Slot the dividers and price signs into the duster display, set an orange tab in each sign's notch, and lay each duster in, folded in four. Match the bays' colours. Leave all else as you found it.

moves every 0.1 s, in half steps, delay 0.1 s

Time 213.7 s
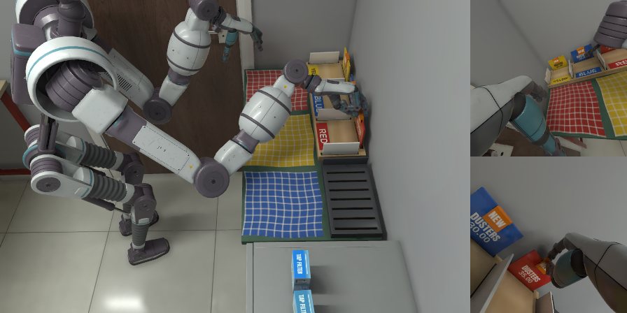C551 R581749489539580455590456498000t527571642i531598656m507550580e459756440 L490729563499600500408499460119t521514652i530370654m506370654e405766537

R500498500t500503499
R500496500
Rt500502499
hold
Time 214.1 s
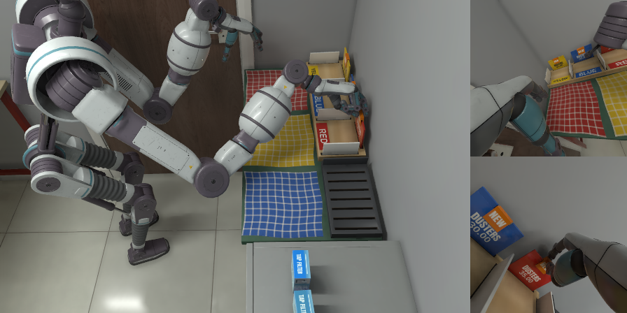C551 R581749489538580455590456498000t527573642i531599656m507550580e458756440 L490729563499600500408499460119t521514652i530370654m506370654e405766537

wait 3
R500498497
hold
R500500497
R500502497
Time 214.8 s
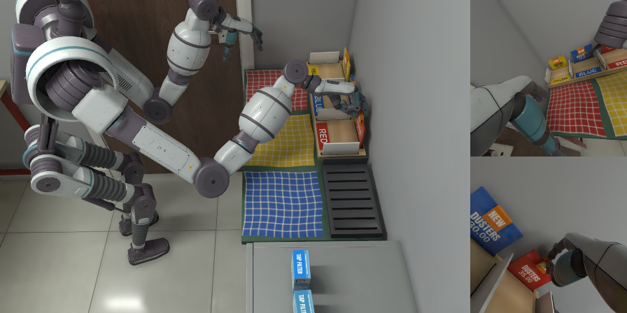C551 R581749489539580455590456498000t527572642i531598656m507550580e458756440 L490729563499600500408499460119t521514652i530370654m506370654e405766537

R500504497
R498506499
R500506500
R500506500
